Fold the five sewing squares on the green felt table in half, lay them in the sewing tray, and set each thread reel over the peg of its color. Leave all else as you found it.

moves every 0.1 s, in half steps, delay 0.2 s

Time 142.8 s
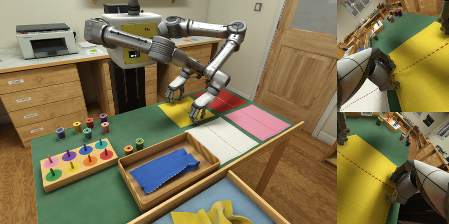C533 R515645503500600500416500445043t513518634i525577635m507578635r489576632e492558460 L543645458499600500584501554041t514478634i525420636m506421636r489423631e596551539

Rt501507500i500495500m500495500r500494500 Lt501495500m500506500r500505500
R497502499t501507500i500494500m500495500r500494500 Lt501494500m500506500r500505500
Rt501508499i500494500m500495500r500494500 L497504502t501494500m500506500r500505500
Rt501509499i500494500m500495500r500494500 Lt501493499m500506499r500505500
Rt501509499i500494499m500495500r500494500 Lt500498499m500506499r500505500
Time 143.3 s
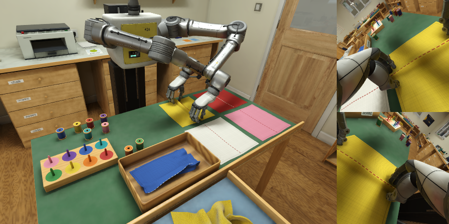C533 R515645503500600500416500445032t514522635i525570636m507571635r489566632e492558460 L543645459500600500584500554035t514476635i525422635m507428636r489431631e596550539

Ri500493499m500495500r500494500 L497504502500500500500m500505500r500505500
Rt501505500i499493499m500495500r500494500 Lm500504500r500505500
Rt501505500m500495500r500494499 Lm500504500r500506500
Rt501505500i500496500m500495500r500494499 L497504502m500505500r500506500
Rt501507500i500496501m500495500 Lm500505500r500506500
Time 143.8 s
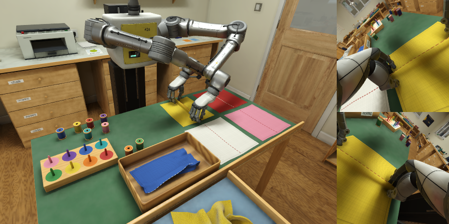C533 R515645503500600500416500445015t515531634i525561635m507563635r489557632e492558460 L543645459500600500584500554029t515474634i525422635m507435635r489439632e596550539

Rt501507500i500496500m500495500 Lm500505500r500506500
Rt501503500i500494500m500495500 Lm500505500
Ri500494499m500494500 Lm500505500
Rt501512497i499497499m500498499 Lt501490499i500504500m499502499r500489500
Rt503528490i497490495m499495496 Lt503474493i499513497m499505497
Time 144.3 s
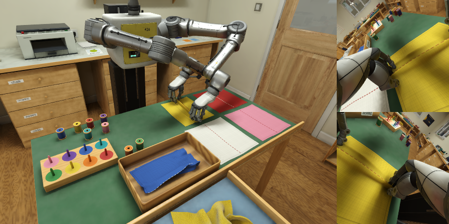C533 R515645503500600500416500445005t516534635i525555635m507556636r489551631e492558460 L543645459500600500584500554025t515474634i525423635m507441635r489448632e596550539

Rt505541481i495483491m499491494 Lt505461485i498521494m499510495r500492500
Rt506543478i495479489m499489494 Lt504465484i498522493m499511495r500499500
Rt506541478 L498502501t502474487m499512495r500502500
Rt506541478 Lt502474487i499512496m500513495r500503500
Rt506541478i494477488m498488493 Lt502474486i499513495m501514494r500503500
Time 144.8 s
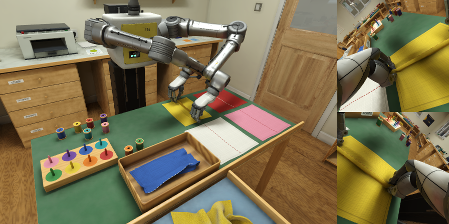C533 R515645503500600500416500445000t517540634i525553635m507554635r489551631e492558460 L543646459500600500584500554000t518454630i524437632m506444634r489438632e596551539

Rt506541478 Lt503473486i498514495m501514494r500503500
Rt506542478 L497506502t503472485i498515494m498515493r500504500
R497504502t506542478 Lt503472485m497516494
Rt506542478m499487494 L498504501t503471485i499515494m498516493
R497502499500500500500t506541478 L499504498t503471485
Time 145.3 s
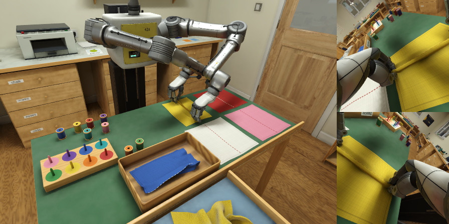C533 R515645503500600500416500445000t517540634i525553635m506554635r489551631e492558460 L543645459500600500584500554000t518454630i524437633m507445635r489443632e596551539

Rt506541478 Lt503471484i498515494r500501500
Rt506541478 Lt503470484i497515494
Rt506541478 Lt503470484
R496504501t506541478 Lt503470484
Rt506541478 L500504500t503470484i498516493r500501500
Rt506541478 Lt503470484
